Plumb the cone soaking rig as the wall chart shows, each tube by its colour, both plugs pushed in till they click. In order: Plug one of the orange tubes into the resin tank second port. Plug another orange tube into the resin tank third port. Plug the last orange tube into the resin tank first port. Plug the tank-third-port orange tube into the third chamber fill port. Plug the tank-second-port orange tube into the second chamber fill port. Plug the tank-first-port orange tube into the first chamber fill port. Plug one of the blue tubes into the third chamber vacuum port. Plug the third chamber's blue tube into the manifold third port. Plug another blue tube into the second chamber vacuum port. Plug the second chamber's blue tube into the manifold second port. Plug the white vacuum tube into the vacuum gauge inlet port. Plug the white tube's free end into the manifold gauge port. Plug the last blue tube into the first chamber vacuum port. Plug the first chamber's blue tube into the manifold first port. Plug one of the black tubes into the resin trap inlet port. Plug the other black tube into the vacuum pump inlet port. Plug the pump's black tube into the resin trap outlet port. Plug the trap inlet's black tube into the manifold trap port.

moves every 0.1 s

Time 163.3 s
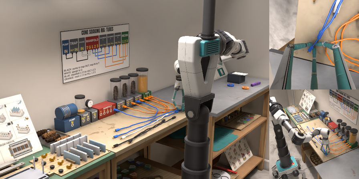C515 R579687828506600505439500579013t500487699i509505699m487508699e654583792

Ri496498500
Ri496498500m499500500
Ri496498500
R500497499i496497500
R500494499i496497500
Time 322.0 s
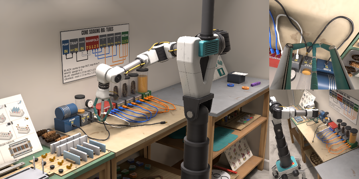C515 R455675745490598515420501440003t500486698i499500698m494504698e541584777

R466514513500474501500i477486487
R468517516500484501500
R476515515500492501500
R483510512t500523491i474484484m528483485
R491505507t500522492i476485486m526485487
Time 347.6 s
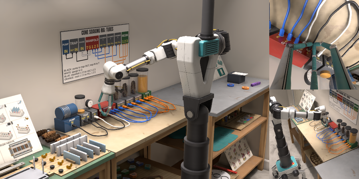C515 R458680783485598511442500419002t500487699i505500700m497502700e556582790

hold
hold
Rt500505499i490497496m508495496
Rt500502500i497501498m500499498
Rt500498500i506506499m492504499
Rt500497501i508507500m490505500
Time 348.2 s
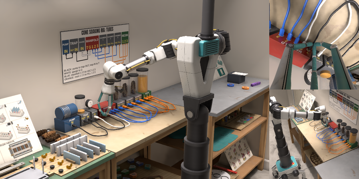C515 R458680783485598511442500419005t500487699i506502699m495503699e556582790

Ri508506501
hold
R501499499
R502502499
R503504499e500500500
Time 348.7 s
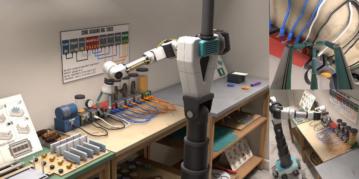C515 R458680784485598511442500419019t500484700i514508700m487507700e556582790

R504506498500499500500
R503505499
R503504499
R502502499
hold
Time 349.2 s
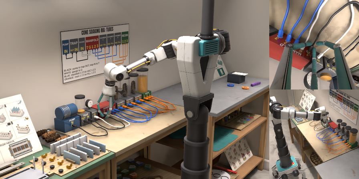C515 R459682784484598511443500418019t500484700i514508700m487508700e556582790

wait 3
R500499499
Rt500505500i496498500m504498500
R501499499t500506500i495498500m501499500
R501499499t500506500i495498500
Rt500501499i495497500
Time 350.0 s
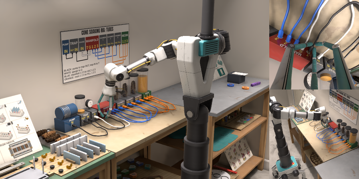C515 R459683784485598511443500418013t500488700i509506700m487509700e557582790

Ri496497500
Ri495497499
Ri495497500
Ri495497500
Ri495497500
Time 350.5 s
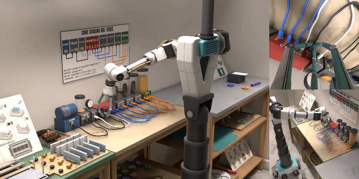C515 R459683784484598511443500418010t500487700i505503701m487508700e557582790

R500498500t500502499i496497498m503497499
Rt500511496i486491492m514491494
Rt500515495i481489490m519488492
hold
Rt500514495
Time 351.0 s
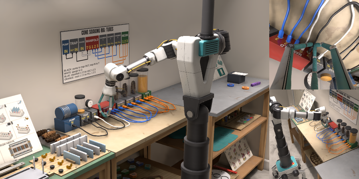C515 R459683784485598511443500418002t500489699i503502700m496505697e557582790

Rm509492495
hold
Rt500516494i478487489m513490494
Rt500519492i475485486m516488491
Rt500522491i471483484m520486489
